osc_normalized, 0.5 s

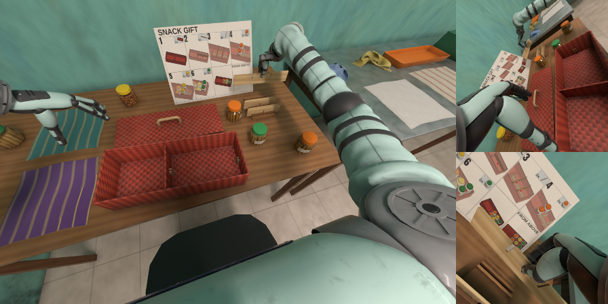R 699 -367 147, 0 0 -100, 100 -4 0, 0, tips 13 33 104, 17 43 105, 3 42 105. L 450 222 252, 0 0 -100, -57 82 0, 81, tips 13 10 103, 18 -89 104, 3 -90 105. Base. Head -17 52. Camera 134 -22 544, 48 -18 -86, -29 -96 4

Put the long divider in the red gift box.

[-0.036, 0.034, 0.058, 0.006, -0.029, 0.014, 0.99, 0.000, 0.000, 0.000, 0.000, 0.000, 0.000, 0.000, 0.000, 0.000, 0.000, 0.000, 0.000, 0.000, 0.000, 0.000, -1.00, 0.000, 0.000, 0.000, 0.000, 0.000, 0.000, 0.000, 0.000, 0.000, 0.000, 0.000, 0.000, 0.000, 0.000]
